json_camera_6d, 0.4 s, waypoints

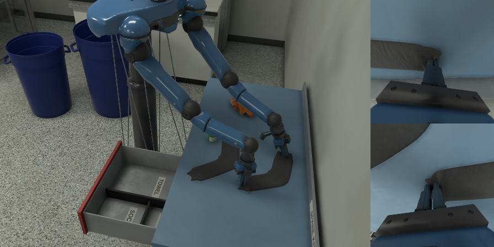R 274 286 1644, -9 84 54, 97 -5 24, 10. L 536 158 1808, 40 78 49, 42 -62 66, 2. Base. Camera 1458, 2 -78 -63
{"right": {"position": [0.274, 0.286, 1.644], "rotation": [-0.227, -0.543, 0.808, 0.970, -0.053, 0.237], "gripper": 0.010}, "left": {"position": [0.536, 0.158, 1.808], "rotation": [-0.818, 0.061, 0.571, 0.415, -0.625, 0.661], "gripper": 0.002}, "base": [0.000, 0.000, 0.000]}

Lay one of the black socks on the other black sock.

{"right": {"position": [0.275, 0.289, 1.647], "rotation": [-0.231, -0.543, 0.807, 0.963, -0.009, 0.270], "gripper": 0.005}, "left": {"position": [0.535, 0.161, 1.811], "rotation": [-0.809, 0.046, 0.586, 0.414, -0.664, 0.622], "gripper": 0.003}, "base": [0.000, 0.000, 0.000]}
